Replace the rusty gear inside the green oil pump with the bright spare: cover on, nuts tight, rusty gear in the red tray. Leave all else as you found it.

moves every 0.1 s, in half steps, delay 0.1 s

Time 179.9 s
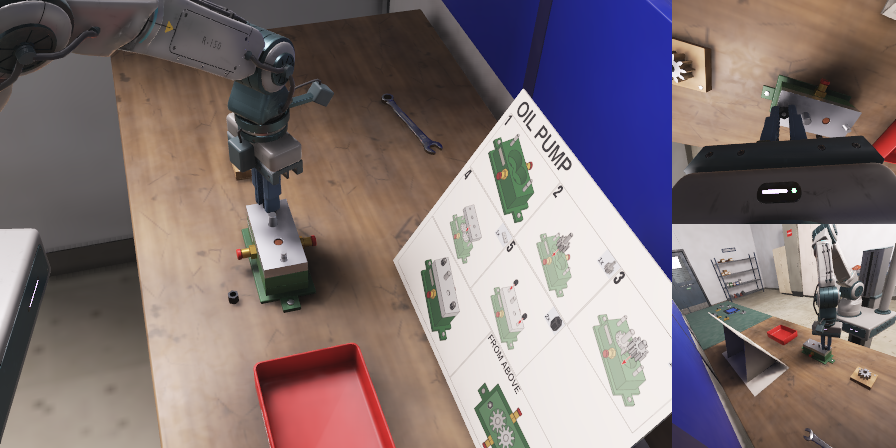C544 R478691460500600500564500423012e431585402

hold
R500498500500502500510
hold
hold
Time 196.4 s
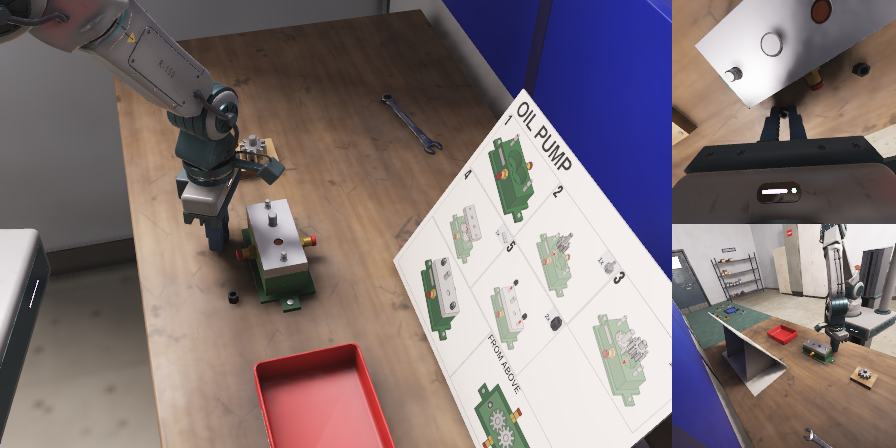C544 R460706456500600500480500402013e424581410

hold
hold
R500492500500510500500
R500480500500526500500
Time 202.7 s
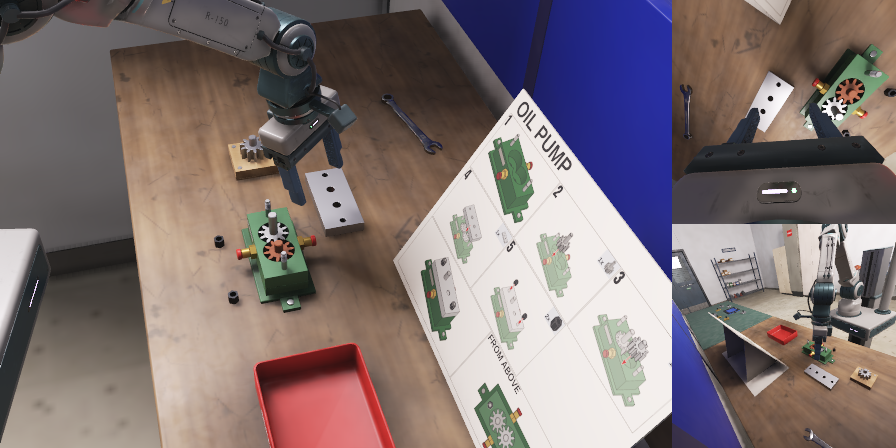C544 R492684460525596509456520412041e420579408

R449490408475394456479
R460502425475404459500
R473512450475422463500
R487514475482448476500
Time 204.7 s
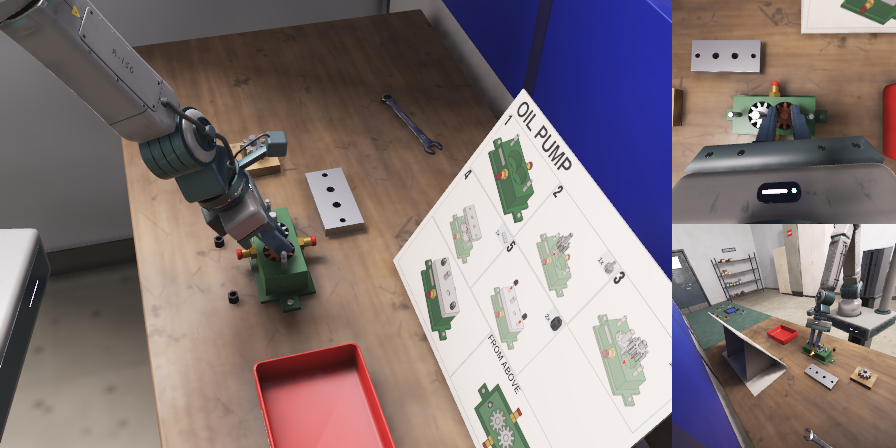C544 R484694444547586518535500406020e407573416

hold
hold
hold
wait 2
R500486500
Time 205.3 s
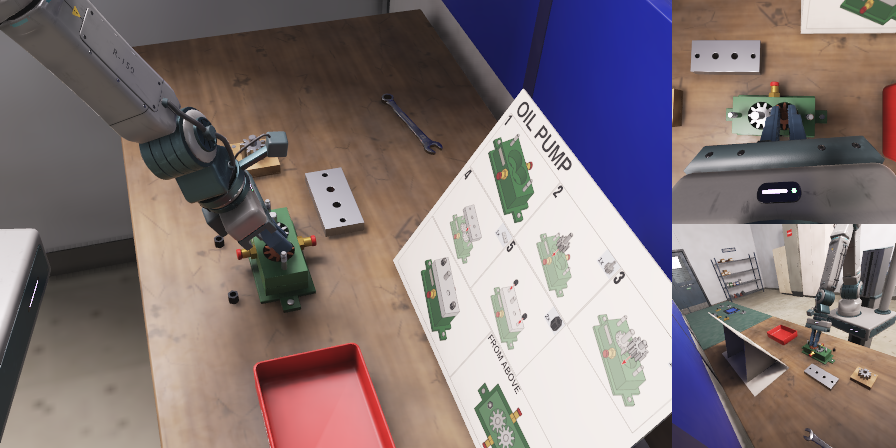C544 R484694444547586518535500407011e407573416

R500470500
R500454500
R500446500500500500500
R498442501
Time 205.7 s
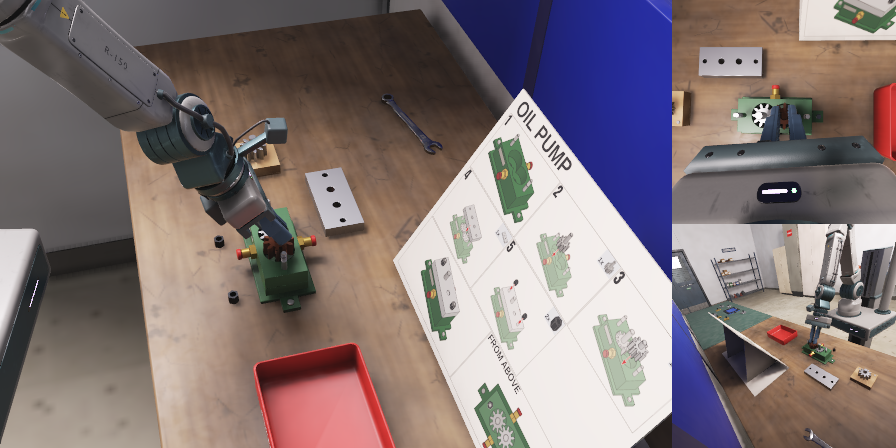C544 R484687444547586518535500406011e405571403

R500444497
R503456478500506500500
R510468453500512500500
R516478418500518500500
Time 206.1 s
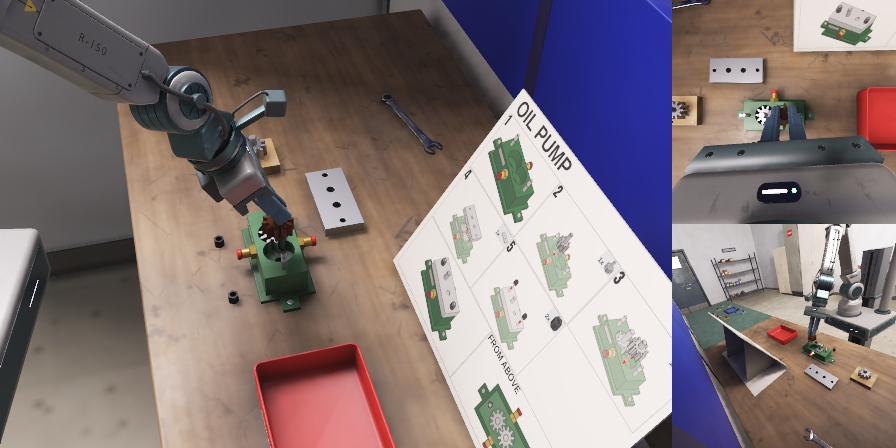C544 R485677439548586515531500405011e399569398

R523484391500522500500
R524494375502526499500
R525500372500526500500
R523508373500526500500
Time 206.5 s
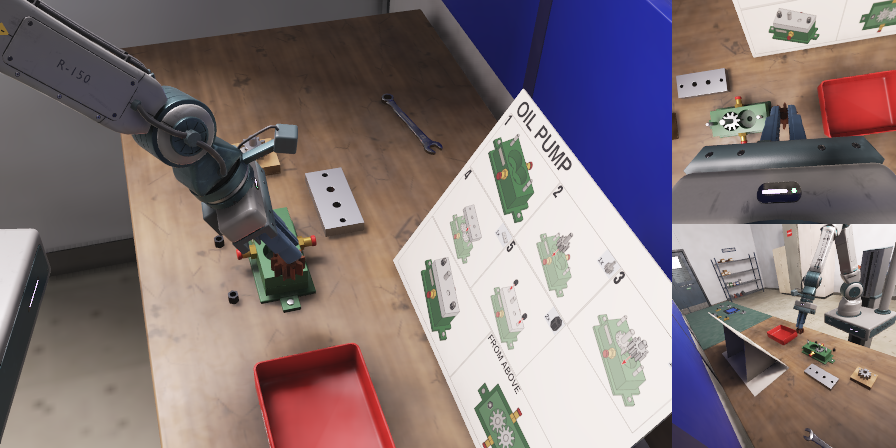C544 R490676415550586508515500401011e396568391

R524514375500526500500
R522524382500526500500
R520530396500526500500
R513532430499522498500
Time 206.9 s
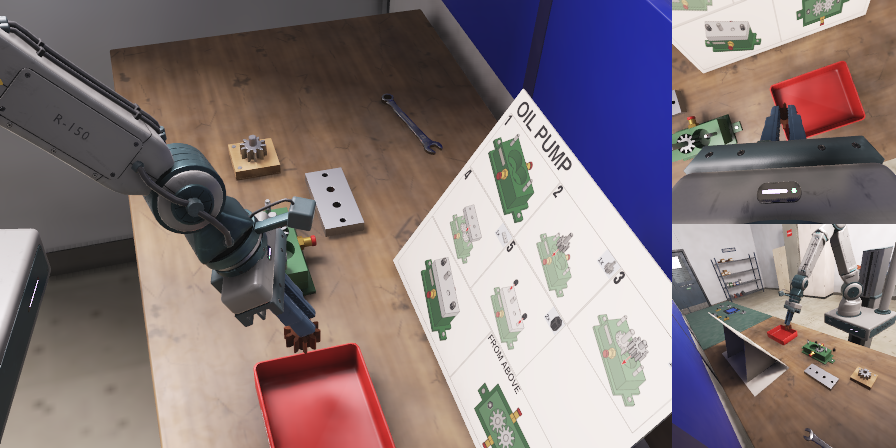C544 R495680391550586499497501400011e400570385

R507530462499518498500
R502516489
R500504497498504501500
hold
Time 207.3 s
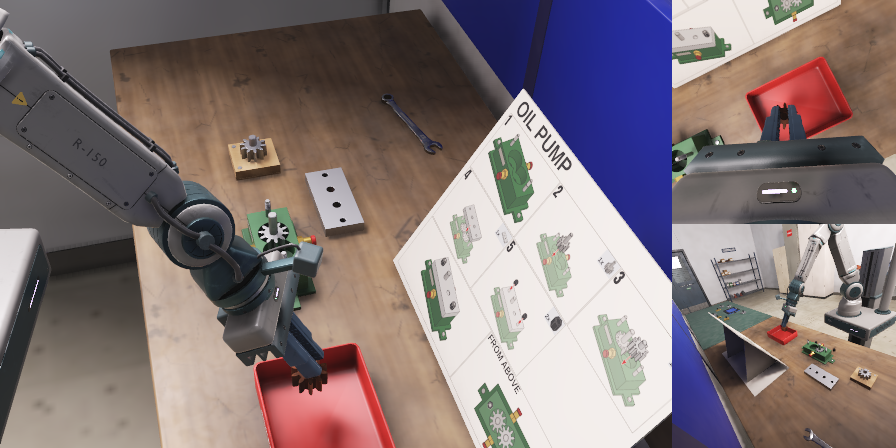C544 R496684386550586494488500401011e404571387

R498500501
hold
R498502501
R500512500
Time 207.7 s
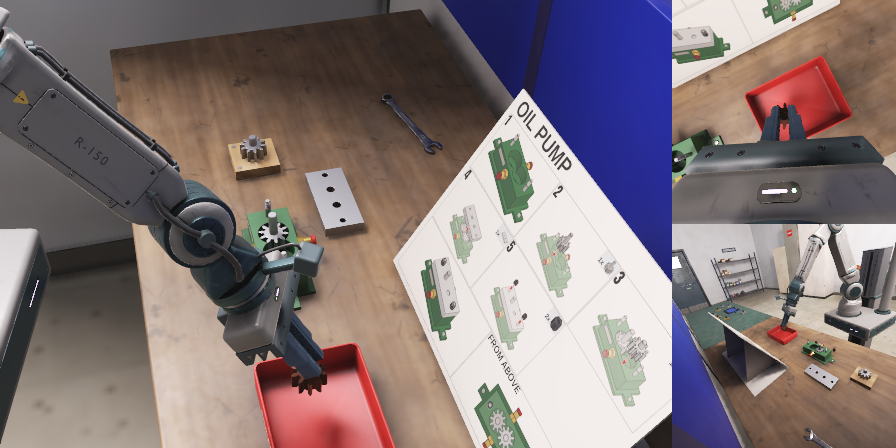C544 R496685386550586494488500401011e404571387

R500524500
R500536500
R500540500
R498540501
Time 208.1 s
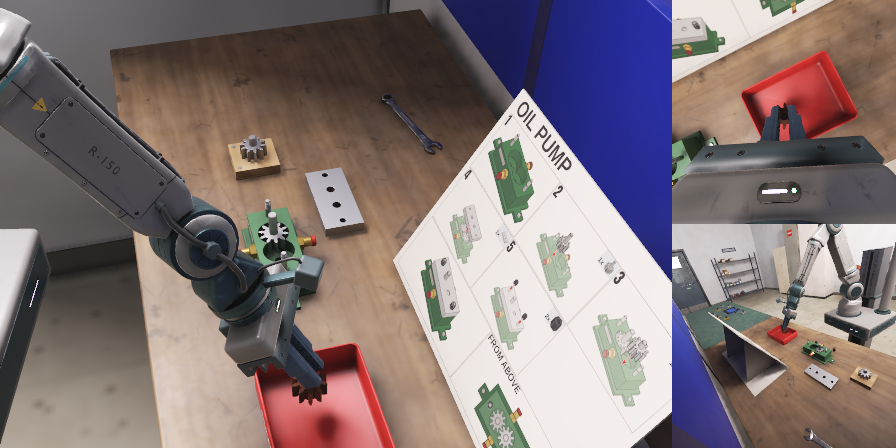C544 R496691386550586494488500401011e409573390

R498532501
R500518500
hold
R499502498
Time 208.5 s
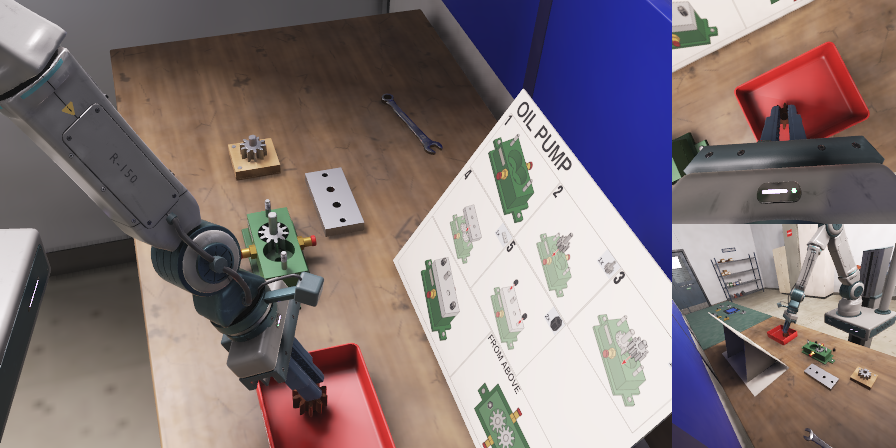C544 R496695386550586494489500401012e413575395

hold
R499504498500500500513
hold
hold
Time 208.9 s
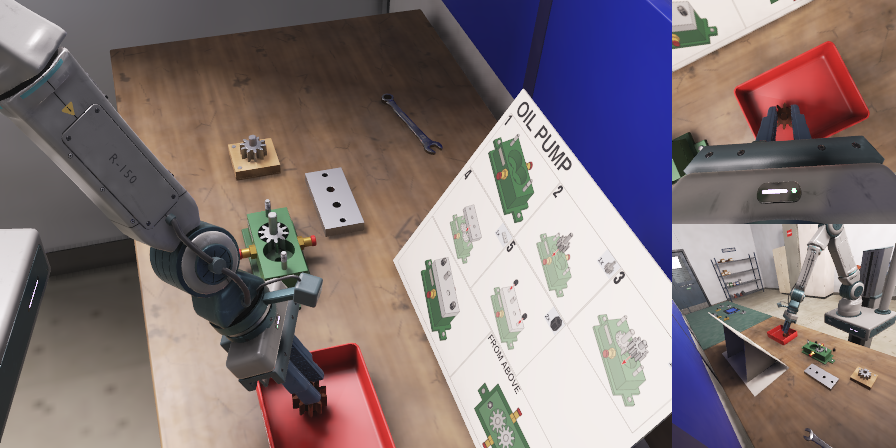C544 R496696386550586494489500401024e414575396

hold
R500496500
R500482500
R499466506
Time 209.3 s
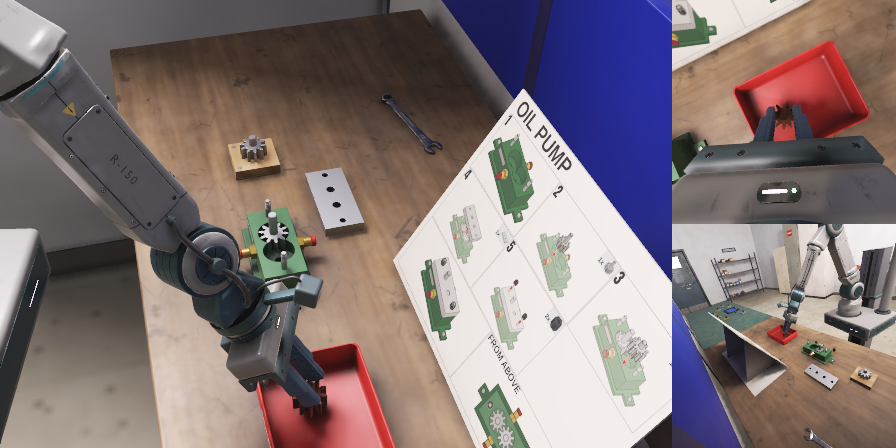C544 R496695386550586494489500401024e413574394

R493452525500496500500
R489450556500488500500
R481456591500482500500
R477466617500478500500
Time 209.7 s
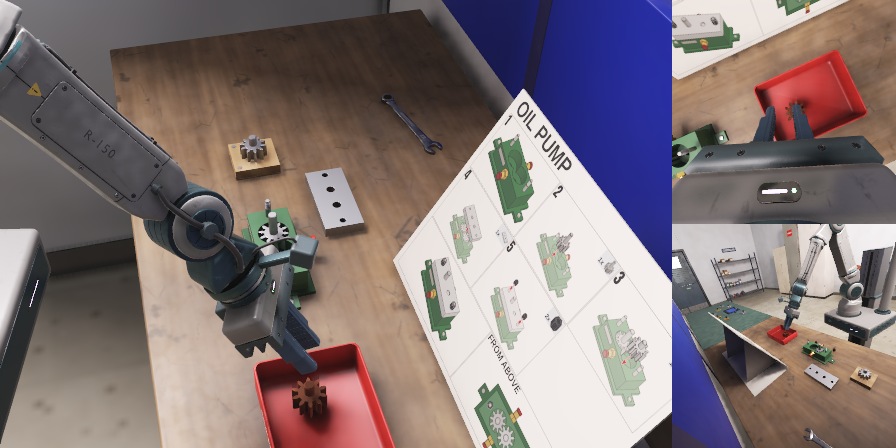C544 R493685396551586497495500400024e403571391

R476476629500476500500
R475484631500474500500
R474488629500474500500
R473490632502476499500
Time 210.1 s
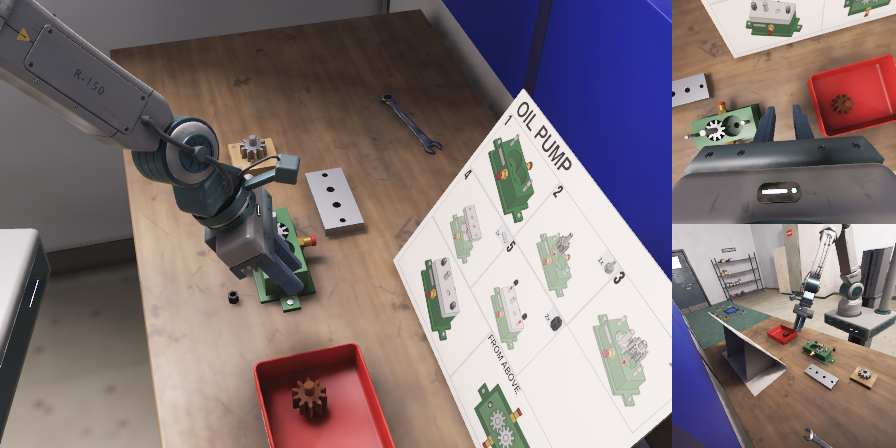C544 R488681423551586506513499401024e399569398

R473494632502476499500
R475496631502476499500
R475498631500474500500
R473500632500474500500
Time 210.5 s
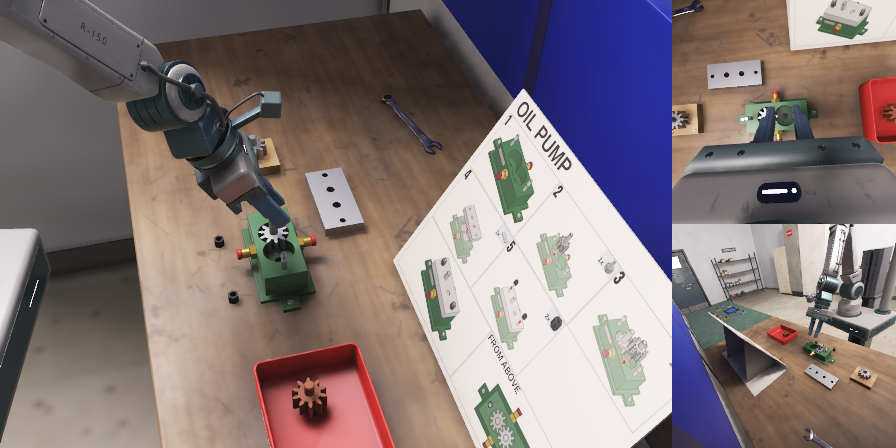C544 R482680450549586515530500405024e401569405

R473504632500476500500
R472506630502476499500e528514544
R473508632502476499500e530518547
R472510630502476499500e536522548
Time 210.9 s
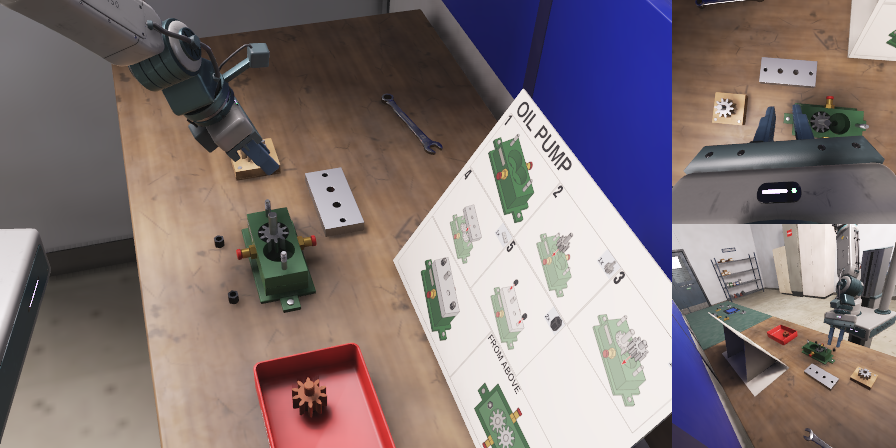C544 R476681477546585523546499411024e406572413

R474516623500474500500e540526550
R476522612500476500500e539528549
R482524580502478499500e531526539
R490524547503484500500
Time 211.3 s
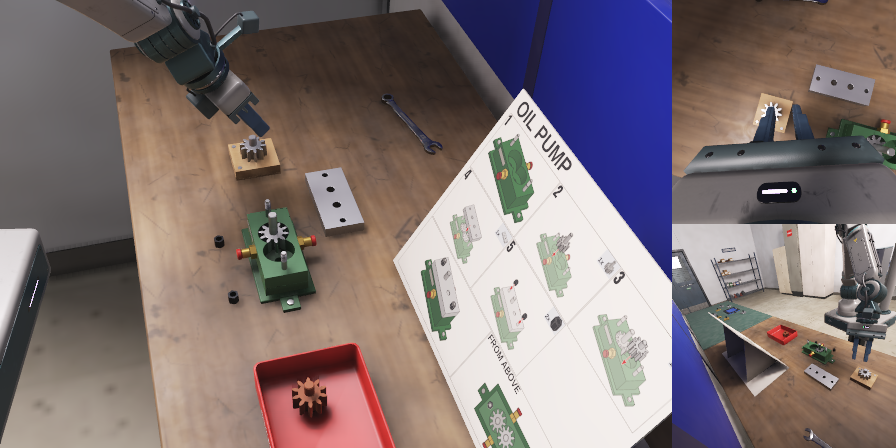C544 R471685500542585531560499420024e414578423

R496512518
R498506507500496500500
hold
R500500497
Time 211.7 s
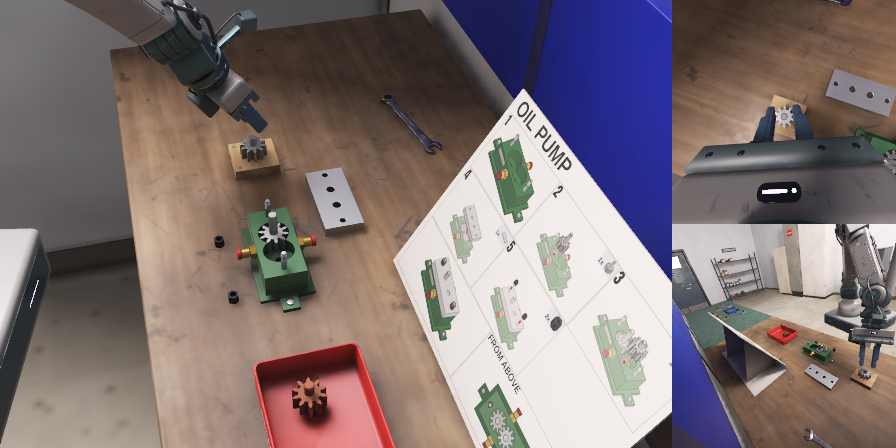C544 R470687502541585533563500422024e416579424

hold
hold
hold
R500498497
hold
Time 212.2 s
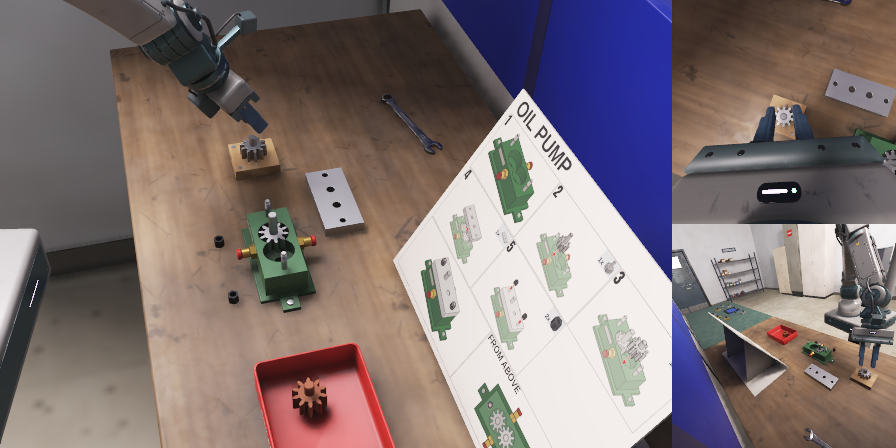C544 R471687502541585533563500422024e416579424

hold
hold
R497518502500502500500
R495534504
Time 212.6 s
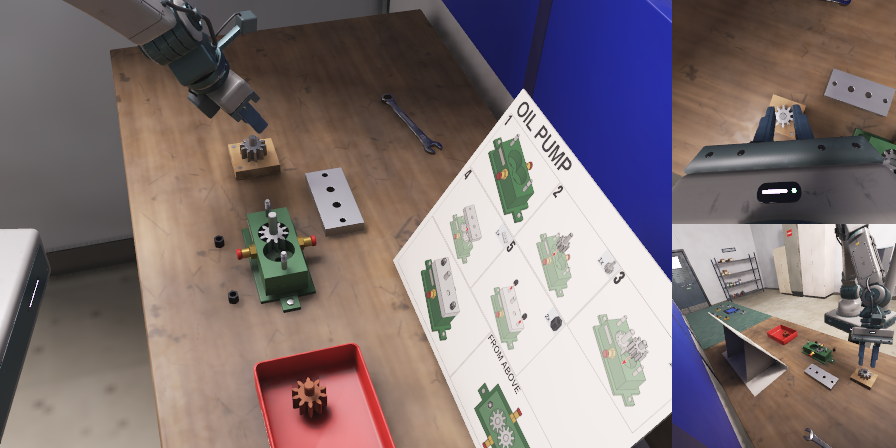C544 R470688502541585533563500422024e416579425

R495542504
R500536500
R502522499
hold
